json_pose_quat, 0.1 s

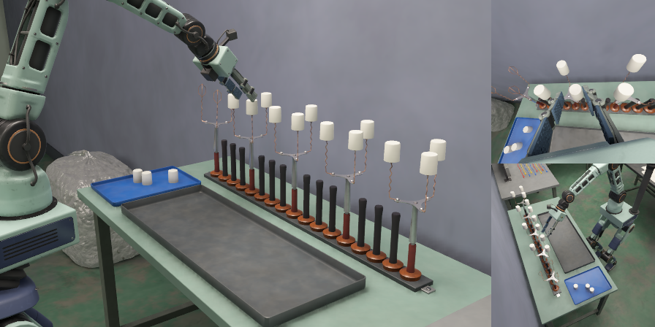R 710 -27 349, 72 1 -70, 2 -100 0, 46. Base. Camera -505 -1156 696, 70 64 -32, 67 -74 -2
{"arm": {"position": [0.710, -0.027, 0.349], "rotation": [0.003, -0.921, -0.009, -0.389], "gripper": 0.046}, "base": [0.000, 0.000, 0.000]}

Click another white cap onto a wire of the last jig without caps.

{"arm": {"position": [0.689, 0.004, 0.355], "rotation": [0.007, -0.919, -0.017, -0.394]}}
